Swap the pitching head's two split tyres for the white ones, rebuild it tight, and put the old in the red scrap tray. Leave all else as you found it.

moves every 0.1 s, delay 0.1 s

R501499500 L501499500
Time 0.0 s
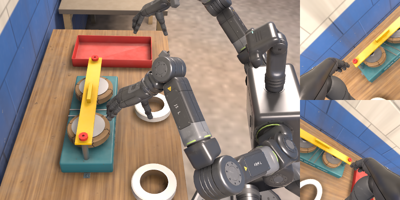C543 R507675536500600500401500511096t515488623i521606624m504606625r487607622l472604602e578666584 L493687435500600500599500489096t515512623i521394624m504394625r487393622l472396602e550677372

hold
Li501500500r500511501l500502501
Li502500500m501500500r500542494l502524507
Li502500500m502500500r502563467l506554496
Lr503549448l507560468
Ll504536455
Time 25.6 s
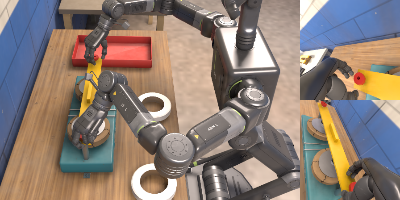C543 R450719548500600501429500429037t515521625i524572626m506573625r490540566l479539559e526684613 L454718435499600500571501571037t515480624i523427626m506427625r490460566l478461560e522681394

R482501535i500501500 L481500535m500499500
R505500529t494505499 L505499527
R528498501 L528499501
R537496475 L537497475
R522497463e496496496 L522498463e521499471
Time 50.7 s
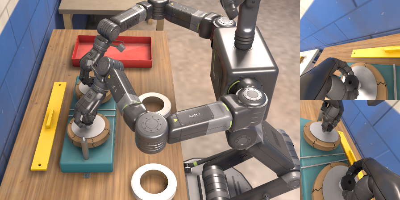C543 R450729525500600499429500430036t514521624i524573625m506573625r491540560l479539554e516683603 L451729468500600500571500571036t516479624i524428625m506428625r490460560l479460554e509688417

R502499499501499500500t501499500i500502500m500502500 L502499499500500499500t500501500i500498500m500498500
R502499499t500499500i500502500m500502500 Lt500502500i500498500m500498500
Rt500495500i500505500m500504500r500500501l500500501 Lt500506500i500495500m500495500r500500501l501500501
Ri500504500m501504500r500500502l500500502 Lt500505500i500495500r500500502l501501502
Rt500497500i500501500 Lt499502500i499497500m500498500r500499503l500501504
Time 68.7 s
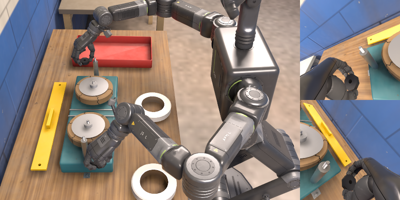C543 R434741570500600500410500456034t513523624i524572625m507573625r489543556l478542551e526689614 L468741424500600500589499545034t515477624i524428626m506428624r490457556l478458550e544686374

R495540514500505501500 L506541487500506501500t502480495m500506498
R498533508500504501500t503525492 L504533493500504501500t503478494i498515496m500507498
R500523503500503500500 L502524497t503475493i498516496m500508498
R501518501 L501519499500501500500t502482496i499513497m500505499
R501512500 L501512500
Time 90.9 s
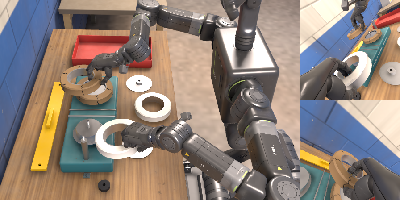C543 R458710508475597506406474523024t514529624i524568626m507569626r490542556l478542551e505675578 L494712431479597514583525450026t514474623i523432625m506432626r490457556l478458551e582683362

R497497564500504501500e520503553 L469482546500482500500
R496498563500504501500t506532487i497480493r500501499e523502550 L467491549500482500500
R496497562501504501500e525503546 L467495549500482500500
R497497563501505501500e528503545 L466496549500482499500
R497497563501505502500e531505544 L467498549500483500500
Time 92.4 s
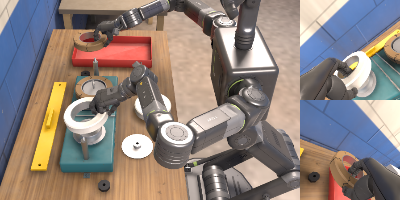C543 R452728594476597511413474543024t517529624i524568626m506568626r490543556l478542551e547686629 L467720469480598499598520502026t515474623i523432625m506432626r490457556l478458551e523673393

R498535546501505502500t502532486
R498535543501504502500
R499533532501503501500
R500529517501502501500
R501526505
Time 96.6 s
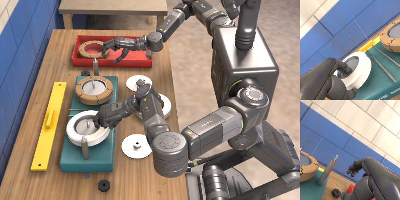C543 R463729564429569487430429500048t515515624i524578625m507579625r490540566l479539560e558695633 L468737469472596498596528505026t515474623i523432625m506432626r490457556l478458551e521683394

R516487446500484515500e481513491 Lt500501500i500499500m500499500
R515489448500484515500 Lt500501500i500499500
R513493452501484514500 Lt500501500i500498500m500498500
R509506467500486512500 Lt500501500i500498500m500498500
R505515481500489510500 Lt500504500i500495500m500493500r500501501l500501501
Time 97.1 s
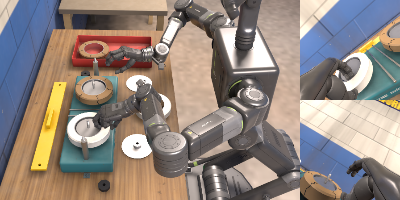C543 R470724538421551467451414484048t515515624i524578625m507579625r490540566l479539560e550702628 L468737469472596498596528505032t515477624i523430625m506430626r490457556l478458551e521683394

R503514493500494506500 Lt500508500i500493500m500492500r500503503l500502504
R502506497500497503500 Lr500502506l500501503
Lt500503501m500498500l501501505
Lr500500503
Lt500499500r500500502l501501504
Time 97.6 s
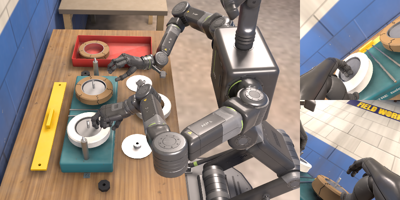C543 R471729535420545460459411480048t515515624i524578625m507579625r490540566l479539560e549705627 L468737469472596498596528505047t515485624i523423626m506422626r490460562l479460556e521684394

Lr500500502l500500502
Lr500500502l500500502
R501498499 Lr500500502
Lr500500502
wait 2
R499515498 L501486500t500501500i500499500m500499500
R497530497501500500500e492513491 L502473500500501500500
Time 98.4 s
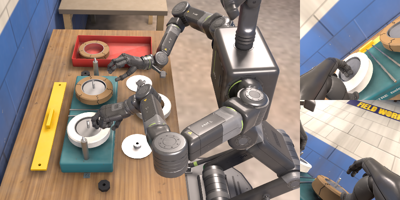C543 R471729535420545461459411480048t515515624i524578625m507579625r490540566l479539560e549706627 L468737469472596498596528505046t515484624i523423626m506422626r490460566l479461560e521683394

R496533497e491514490 L503466500500507500500
R495523496 L505470501500513500500
R494511496 L509481504500518500500
R492504495 L514490509501521501500
R490500494 L519501513501522501500
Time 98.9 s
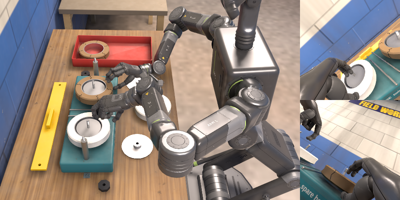C543 R468740534420545461459411480046t515517624i524578625m507579625r490540566l479539560e546710623 L470725470472596503595528488047t515484624i523422626m506421626r490460566l479461560e527678388

R488499493t499497500 L521506515501522501500e512503488
R489499494 L522510516501522500500
R488500495t500498501 L521510516501522500500
R490500495 L521512515501521500500
L521511516501521500500
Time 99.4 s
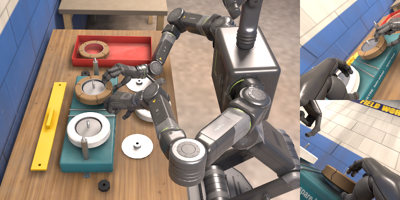C543 R464740531420546461459411480047t515516624i524578625m507579625r490540566l479539560e543711621 L480729478474596514584529454047t515484624i523422626m506421626r490460566l479461560e532680383

R499497499 L522510516501521500500
R500496500t500497501 L522510517500522500500
R500493500500500500500 L522511516500522500500e500496500
R499490500501501498500 L522510517501522500500e498494501
R498486499504501494500 L521510516501521500500e496493503
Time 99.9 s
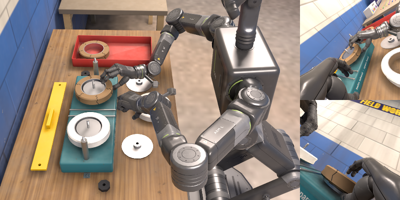C543 R463739531421547461458412479052t515512625i524578625m507579625r490540566l479539560e542710622 L491734487481595523562530427047t515484624i523422626m506421626r490460566l479461560e532680383

R497483498506500489500t500504499 L521510517501522501500e493491506
R496481497507500485500t500506499 L521510516501522501500e490485511
R495482496508500483500t500507499 L523511517501522500500
R494482496509500483500t500510499 L523511517500522500500
R494480496509499484500t499514499 L523510517500522500500
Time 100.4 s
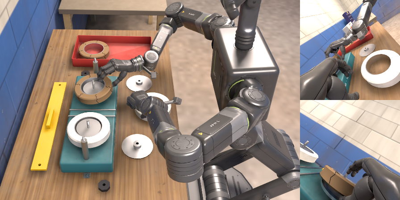C543 R460733530432566468441425472057t515506624i524578625m507579625r490540566l479539560e539699623 L501740495490595530532531410047t515484624i523422626m506421626r490460566l479461560e527672389

R493486495508500484500t499515499 L522511516501521500500
R493491495507501484500t499509499e481465489 L519512515501520500500
R494491497507506485500t500506500 L514516512501521500500
R497490499507511486500t500504500 L509517507500519501500
R503493495507515486500t500503500 L506512503500512500500
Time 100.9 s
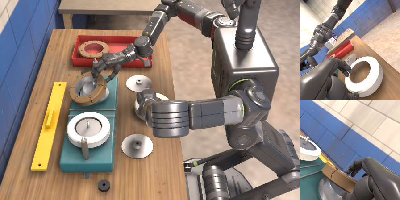C543 R458728529450584479423446466044t515519624i524578625m507579625r490540566l479539560e530684618 L510747502500595532498532405047t515484624i523422626m506421626r490460566l479461560e517654412

R505496489507516486500t500499500
R505497484507516487500t500495501
R502497482507516487500t500494501
R500499483507516487500 L501499499
R498499483508516487500
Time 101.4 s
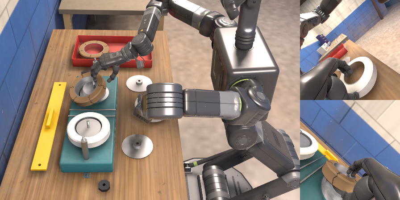C543 R459727524468595500406468484047t514516625i524578625m507579625r490540566l479539560e517676602 L511749503502595532492532406047t515484624i523422626m506421626r490460566l479461560e516654414

R497500483508515488500e476485455
R496500483507515488500
R495502484507516488500
R495504487507516488500
R497504492507515488500
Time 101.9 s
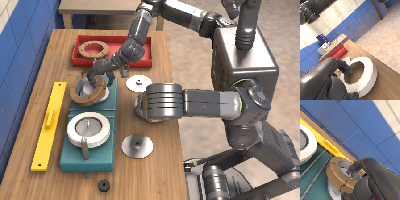C543 R458728517491598517401490507048t514515625i524578625m507579625r490540566l479539560e507671581 L511749503502595532492532406047t515484624i523422626m506421626r490460566l479461560e516654414

R498504499506514488500
R500502501504510492500
hold
R501499501
hold
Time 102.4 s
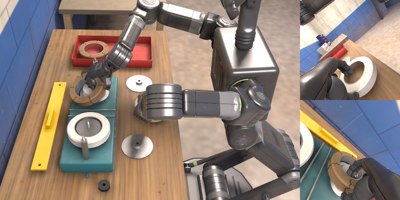C543 R458730516508597524403502523048t515515625i524578625m507579625r490540566l479539560e505671573 L511749503503595532492532406047t515484624i523422626m506421626r490460566l479461560e516654414

L501499501500501500500
hold
hold
hold
hold
hold
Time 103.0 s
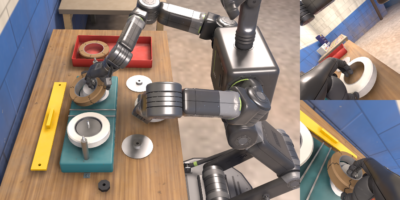C543 R458730517507597524403502523048t515515625i524578625m507579625r490540566l479539560e505671574 L511749503503595532491532406047t515484624i523422626m506421626r490460566l479461560e516654415

hold
L501499501
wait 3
R502503499502500500500 L501507502e497513493
R503506497504500500500t500504500i500497500m500497500 L501514503
R503507497t500506500i500495500m500495500 L501518502500499500500
R502502499502501500500i500495500 L500516500
Rt500505500i500495500m500495500 L501515500
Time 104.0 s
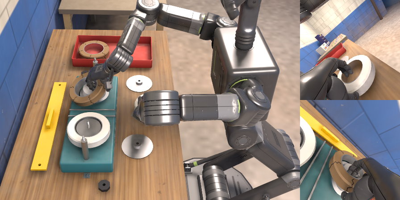C543 R458732516508596528403501523040t515520625i524574625m507575625r490540566l479539560e504672571 L511754504503595532492532406047t515484624i523422626m506421626r490460566l479461560e514662413

R502498500500500500500t500505500i500495500m500495500 L501514501t500497500i500503500m500503500
Rt500505500i500495500m500495500 L501509501t500495500i500505500m500506500
Rt500505500i500498500m500495500 L501503500500501501500i500505500
Rt500505500i499500500m499500500 Lt500496501i500505500m500506500
Rt501506498i499496499m499497499 L501500501500500500500i500505500m500506500
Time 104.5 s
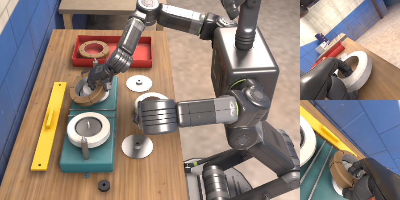C543 R458732516508596528403501524029t515526625i524570626m507569626r490540566l479539560e504672571 L511759504502595532491532406038t515480624i523427626m506427626r490460566l479461560e513666412

Rt502519494i499489497m499491496r500500498l500500498 L501500501t500496500i500505500m500506500
Rt503530488i498482495m500484494r500500497 Lt500495500i500506500m500506500
Rt504533486i498481494m500482493r500500497l501500497 Lt500495500i500506500m500501500
Rr500500497 Lt500500499i500506500m500500499
Rr500500497l501500498 Lt501487497i499506498m500508497r500500499l500500499
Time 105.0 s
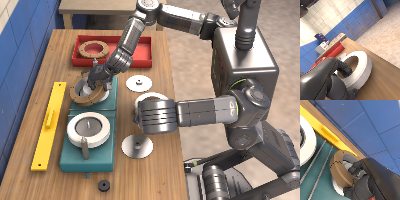C543 R458732516508596528403501524025t515529624i524568625m507569625r490540563l479539557e504672571 L511759504503595532492532406028t515476625i524434626m507432626r490460566l479461560e513666412

Rr500500497l500500498 Lt502475492i498511496m499514495r500500497l500500497
Rr500500497l500500498 Lt502474492i498511496l501500497
R501494500498499504500 Li499512496m499513495r500500497
R502487501494499511500r500501497l500501498e504492513 Lr500500497l501499498
R503479502491500516500 Lr500500497l501500498
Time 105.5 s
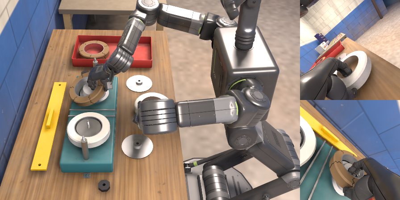C543 R458731516503597525403497523025t515529624i524569625m507569626r490540559l479540553e504672573 L511759504503595532492532406024t515474624i523435625m506434625r490460562l479461556e513666412

R504475502489500519500 Lr500500497l500500498
R504473502489500519500t505531487i497481494m498480491r500501499l500501499 Lr500500497l500500498
R505472502490500518500
R506470509493500513500 L501493500r500499498l500499498
R509466520496501508500t506531487r499501499l500501499 L501481500500499500500
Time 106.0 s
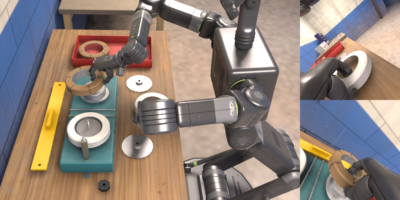C543 R459719517476597509407475525025t513529624i524568625m507570626r490541557l478541552e508668584 L511759504503595532492532406025t515474624i524435625m506434625r490460558l479460553e513666412

R513468534e518485534 L496466502500494500500t503473491m499514494
R518474547500502501500e526487542 L488455504500487500500t503470489i498515495m499516493r499499499l500499499
R521484555e532494550 L478449506500482499500t504468487i498516494m499519491
R522492558501502501500e535503551 L471449508499481499500t505466487i498517494r500499499l500499499
R522497559e540509551 L465450509499480499500m499520491r500499499
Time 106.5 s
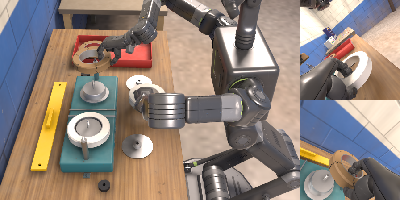C543 R467709539475596508408474528025t514529624i524568625m507569626r490542556l478542551e521664605 L503739505497596529512529405024t515474624i524435625m507433626r490459557l478458551e519653409

R522497559501502501500e545511550 L464451510499480499500r500498499
R522499558e550514547 L464454509499480499500
R522499557e556515544 L463455509498480500500
R522506556500502501500 L460460509498480500500
R521515554 L455464510499479500500e506477529
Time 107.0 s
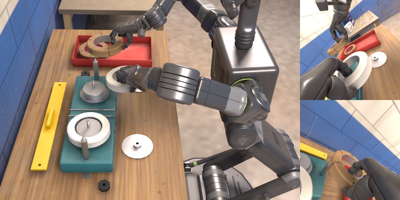C543 R477711568475596509408473530025t514529624i524568625m507569626r490542556l478542551e547672628 L484719510490597523544525413024t515474624i524435625m507434626r490457556l478458551e526635419

R520523552501502501500 L452467511499480500500e496496519
R519529549 L449470511499480500500e485515508
R518532547501502501500 L456484508499481500500e482520510
R518532547 L469506504499481500500e482520514
R519532548501502502500 L485523502499484500500e483521512
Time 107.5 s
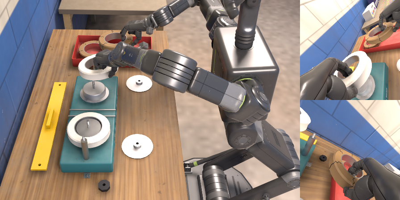C543 R486726592475596510409474533025t514529624i524568626m507569626r490542556l478542551e575684637 L463711515486598515570520431024t516474624i524435625m507434626r490457556l478458551e521639426

R520532549501502502500t506531487m498481491r500501500 L496526501500487501500e483525505
R518532546 L500518500501492502500e487522500
R517531542500501501500 L502508499501496502500e492515498
R513530531500501501500 Le497506500
R508529518
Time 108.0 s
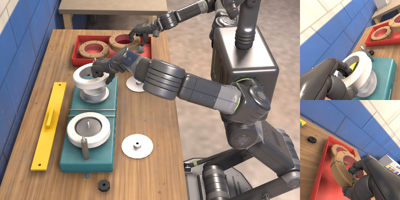C543 R494743614475596510410473535025t517528624i523569626m506568625r490543556l478542551e598689636 L462719516484598512578520441024t516474624i524435625m507434626r490457556l478458551e516647427

R503526506
R501524501t501532487m500483492
R501522499
R502520498501501502500
R502514499
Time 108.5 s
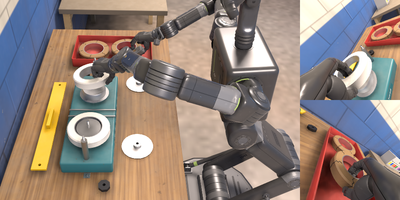C543 R494756616475596510410473535025t516529624i523568626m507568625r490543556l478542551e595689637 L462720516484598512578520441024t516474624i524435625m507434626r490457556l478458551e516647427

hold
R501501499500500500500t501517495i499491497m499491496 L501497499501500502500
Rt500501500i500501500m500500501
Rt500499500m500501500
Rt500499500i500502500m500502500
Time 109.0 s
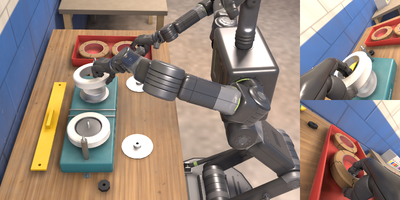C543 R494758616475596511411473536029t516526624i523570626m507570625r490543556l478542551e594689637 L462720516483598512578521441024t516474624i524435625m507434626r490457556l478458551e516647427

Rt500499500i500502500m500502500
Rt500498500i500503500m500503500
Rt500490500i500507500m500507500r500498503l501498502
Rt499491500i500505500m500505500r500497504l500499503
Rt499494500i500502500m499503500r500499506l501498505 Lt503467487i498518493
Rt499496500r500500504l500499504
Rr500500502
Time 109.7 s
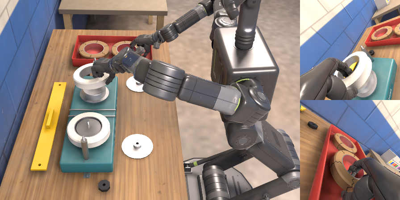C543 R494758616475596511411473536043t515519624i523577626m506576626r490541561l478540555e594689637 L462720516483598512578521441024t516474624i524435625m507434626r490457556l478458551e516647427

Rr500500502l500500502
Rr500500502 L501496498
Rt499497501r500500502l501500502
Rr500500502
hold
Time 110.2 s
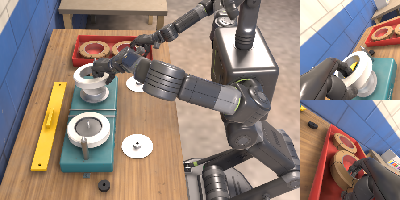C543 R494758616475596511411473536043t515518624i523576626m506576626r490541565l479540558e594689637 L462719516483598512578521441024t515474624i524435625m507434626r490457556l478458551e516647427

Rt499497500l500499501
hold
Rt500497500
Rt500497500
hold
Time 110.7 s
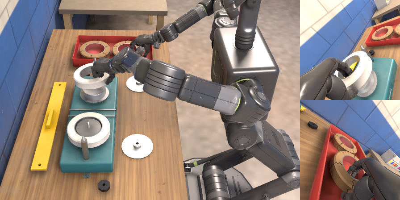C543 R494758616475596511411473536044t515517624i523576626m506576626r490541566l478539560e594689637 L462719516483598512578521441024t515474624i524435625m507434626r490457556l478458551e516647427

hold
hold
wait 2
R501488499m500499500 L500504500501499501500
R501475499500499500500t501499500 L499511500501498502500
R500463498501495499500t501501500 L499516501501497502500
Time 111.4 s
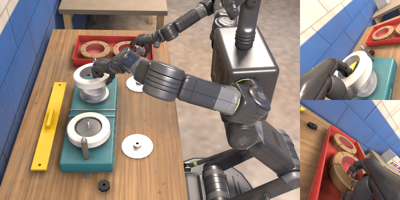C543 R494754616475596510410473535046t515515624i523576626m506576626r490541566l478539560e596689637 L461722516483598512579521442024t515474624i524435625m507434626r490457556l478458551e515649427

R500461496501490498500t500502500 L499515501501497503500
R501468489501485496500t500502500 L500515500501497502500
R502478482501482496500 L501515499e495510503
R502487472501480495500 L503511498e497506502
R502494466501480495500 L504507497e498506498
